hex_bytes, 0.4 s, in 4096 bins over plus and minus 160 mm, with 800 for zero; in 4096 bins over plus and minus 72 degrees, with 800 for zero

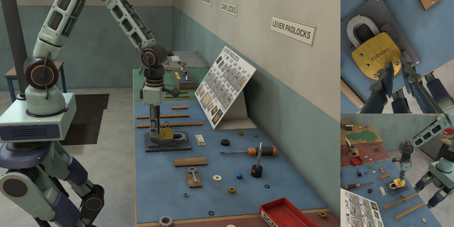R -48 522 956, 1 100 0, -19 0 -98, 17. Base. Camera 590, 1 43 90, 100 -1 0

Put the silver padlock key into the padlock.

87A85E802802801603B5B800800800
